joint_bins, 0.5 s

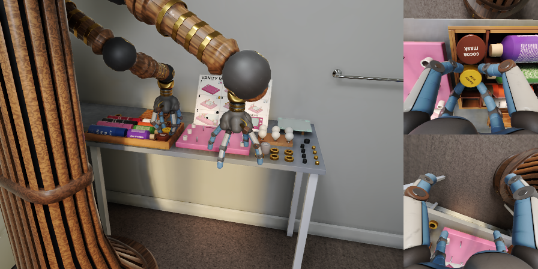R joints 98 66 -122 120 53 -77 -57, 410 -458 95, 0 0 -100, 0 100 0, 195, tips 0 -110 179, 109 0 179, 0 109 179, -109 0 179. L joints -87 63 114 99 -59 -71 -47, 522 -30 55, 3 2 -100, -91 41 -2, 54, tips 0 37 179, 37 0 179, 0 -36 179, -36 0 180. Torso joints 499. Base. Camera -580 -943 653, 77 50 -40, 55 -84 2

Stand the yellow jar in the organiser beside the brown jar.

128 128 128 128 128 128 128 255 128 128 128 128 128 128 128 128 128 128 128 128 127 130 127 132 127 125 127 77 128 130 128 129 128 128 128 127 128 126 128 127 128 128 128 128
